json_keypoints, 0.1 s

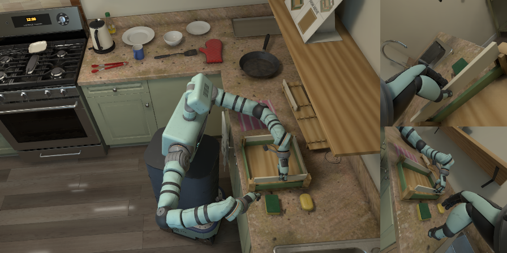R 450 -354 1139, 12 19 -97, 51 83 22, 60, tips 12 3 104, 17 76 106, 4 76 105. L 556 -110 1029, 1 -4 -100, -44 90 -4, 3, tips 13 -30 105, 19 -45 106, 3 -47 105. Base. Camera 508 -1023 2421, -27 60 -76, 94 34 -7
{"right": {"points": [436.3, -376.3, 1256.5, 430.0, -386.6, 1130.6, 470.9, -320.5, 1148.4], "thumb": [12.4, 3.4, 104.2], "index": [17.4, 75.7, 105.6], "middle": [3.6, 75.9, 105.0]}, "left": {"points": [554.8, -105.9, 1148.5, 551.1, -100.0, 1028.1, 561.3, -120.8, 1029.0], "thumb": [12.9, -30.1, 104.6], "index": [18.6, -45.1, 105.9], "middle": [3.4, -46.7, 105.1]}, "base": [0.0, 0.0, 0.000]}

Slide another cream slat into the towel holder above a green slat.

{"right": {"points": [436.2, -376.1, 1256.6, 429.9, -386.7, 1130.7, 470.8, -320.4, 1148.4], "thumb": [12.4, 3.3, 104.2], "index": [17.4, 75.9, 105.6], "middle": [3.6, 76.0, 105.1]}, "left": {"points": [554.6, -105.8, 1142.6, 551.5, -101.4, 1022.3, 560.3, -119.4, 1023.1], "thumb": [15.5, -45.3, 99.4], "index": [17.0, -33.8, 101.1], "middle": [3.7, -42.8, 103.6]}, "base": [0.0, 0.1, 0.000]}
